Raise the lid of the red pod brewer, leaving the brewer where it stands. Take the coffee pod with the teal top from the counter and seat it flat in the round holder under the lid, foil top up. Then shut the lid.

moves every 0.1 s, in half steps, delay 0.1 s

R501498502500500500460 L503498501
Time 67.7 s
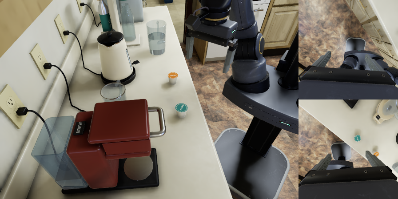C544 R540583375500600500426500567110e569531447 L632563326500600500426500567110e699530356

R499500496500496506460
R491504486504490516460 L501500504
R485506478505484526500
R480506469506480534500
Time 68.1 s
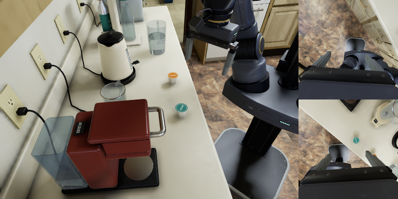C544 R538584372490599502422491562098e568531445 L632563326500600500426500567110e699530356

R476506464507476542460 L503498501
R473506457509472546461
R472506455510472548500
R471506451510470550500
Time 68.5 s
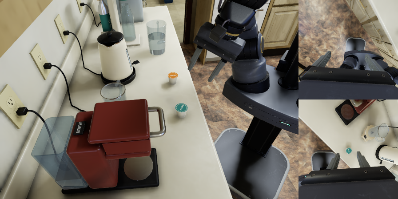C544 R533585364463593504419465547047e568531440 L632563326500600500426500567110e699530356

R471506451510470550500
R470504449508470550500
R469504447508470550500
R471502447510472550500
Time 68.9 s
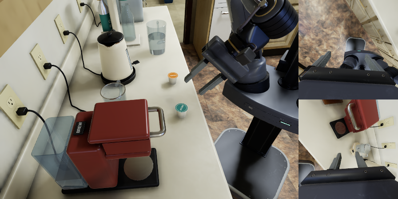C544 R525587352428570497432431524044e567532431 L632563326500600500426500567110e699530356

R471502445510472550500
R472502442509472546500
R476502447507474542500
R480502454506476538500
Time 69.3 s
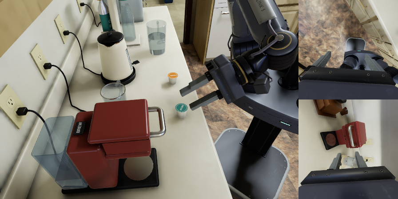C544 R520588340412545486453412508044e567534423 L632563326500600500426500567110e699530356

R486502463506482532500
R489502470505486526500
R493498481504490516500
R498498494
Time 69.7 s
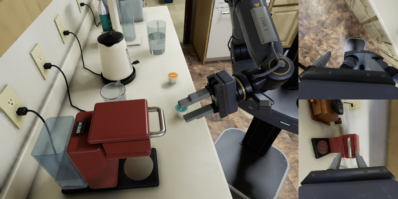C544 R517589332407527476473404499044e567536416 L632563326500600500426500567110e699530357

hold
R501498502498500501500
hold
R499500503500500500486
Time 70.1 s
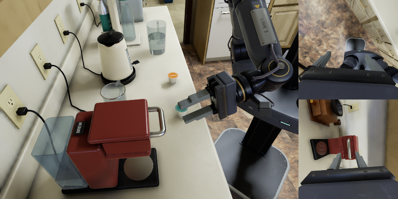C544 R516588332406525475474403499044e567536415 L632563326500600500426500567110e699530357

R487500501
R467502498
R452506492
R447510490
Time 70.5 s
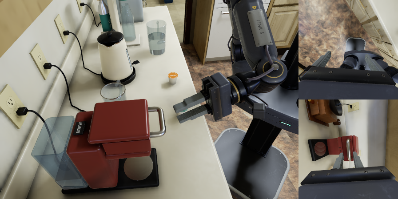C544 R512589331406525475474403499030e566537415 L632563326500600500426500567110e699530356

R451510489
R459508492
R470506494
R477504496500500500479
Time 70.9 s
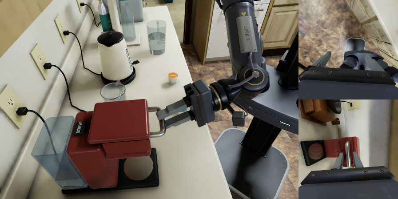C544 R502591329407526475474403499030e562539412 L632563326500600500426500567110e699530357

R487498499
R496494501
hold
hold
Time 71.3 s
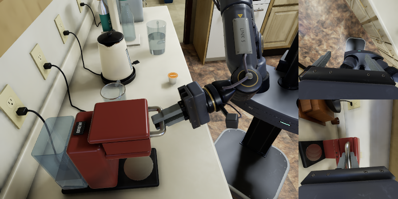C544 R499592328407526475474404498014e561540412 L632563326500600500426500567110e699530357

hold
R503494501498500501494
hold
hold
hold
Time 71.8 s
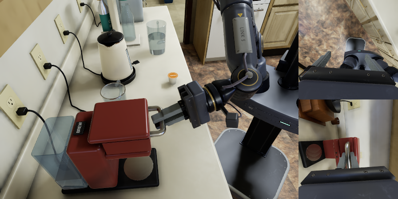C544 R499591328407526475473404499014e561540412 L632563326500600500426500567110e699530357

R501486504499500503500
R501470504
R499454503
R494440502
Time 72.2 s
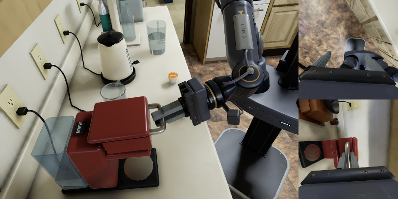C544 R499588328407526475474404498014e562540413 L632563326500600500426500567110e699530357

R488430502499500503500e500494517
R479422501
R466416500
R456416502500500504500
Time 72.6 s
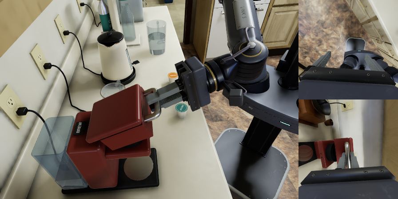C544 R496573328407526475474403499014e563538417 L632563326500600500426500567110e699530357

R447420501
R438426500
R432436500501500504500
R429444499
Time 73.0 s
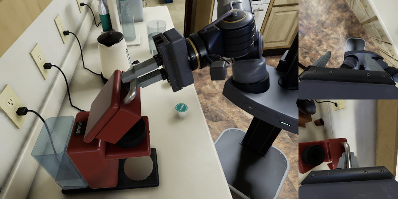C544 R484557327406525475475403499014e561538418 L632563326500600500426500567110e699530356

R432458500
R436466501500498504500
R442476500
R451484501
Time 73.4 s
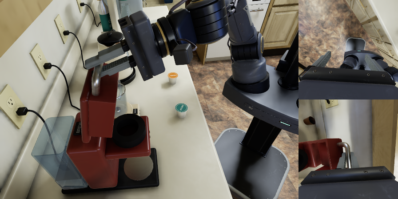C544 R470549327406523475476403500014e557542413 L632563326500600500426500567110e699530357

R465490503501500504500
R474492504501500504510
R482494503
R491496504
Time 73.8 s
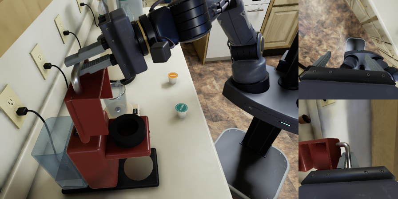C544 R462547326406523475477403500014e554546410 L632563326500600500426500567110e699530357

R497496503
hold
hold
hold
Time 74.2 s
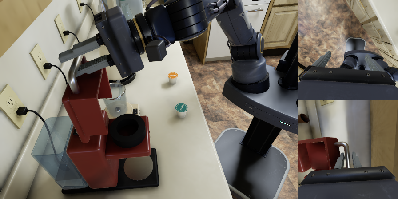C544 R461546327406522475477403500024e553547409 L632563326500600500426500567110e699530357

hold
R503500501
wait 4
R501498504
R502496506
hold
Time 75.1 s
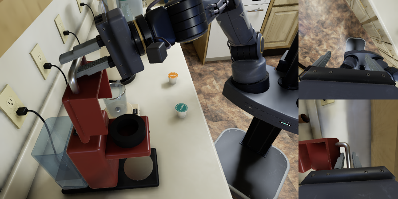C544 R461547326406522475478403499024e553547409 L632563326500600500426500567110e699530357

hold
hold
R527492509
R556486517497502499500
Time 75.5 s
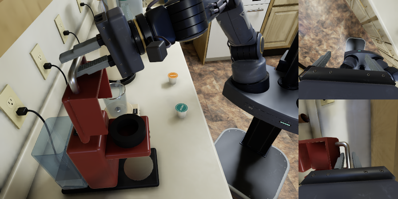C544 R462547327406522475477403499024e554547410 L632563326500600500426500567110e699530357

R580480525495504498500
R594482528492506495500e531464542
R598500540483512489500
R597524553471520485500
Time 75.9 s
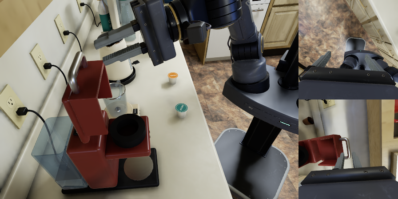C544 R479543332405523477475403505024e560539418 L632563326500600500426500567110e699530357

R582550559462528480500
R563566559457532478540
R553578561457534476540
R551578560457532476540
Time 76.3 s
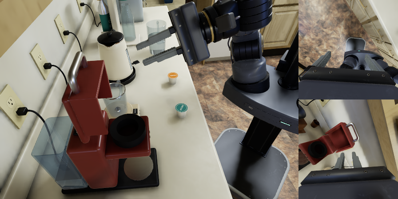C544 R495554344406531488467413537024e566533427 L632563326500600500426500567110e699530356

R555584565455532477540
R558586568454532475535
R560588567457532476500
R562592568457534476500
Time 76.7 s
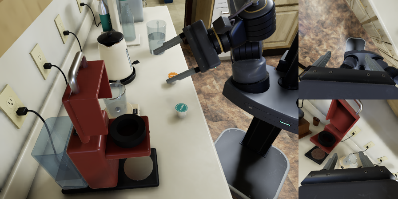C544 R509575359412547498467441573076e569531437 L632563326500600500426500567110e699530356

R565596569457532476500
R565596569457532476500
R565596569457530478500
R564596568459530477500
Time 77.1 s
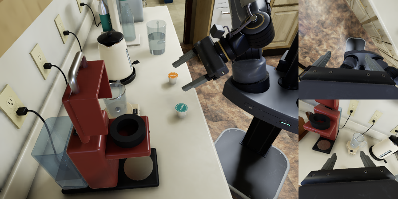C544 R520593372419559500477468592076e571530443 L632563326500600500426500567110e699530356

R561600565462528478500
R549602556465526481500
R526596539475518486500
R504588522486510492500
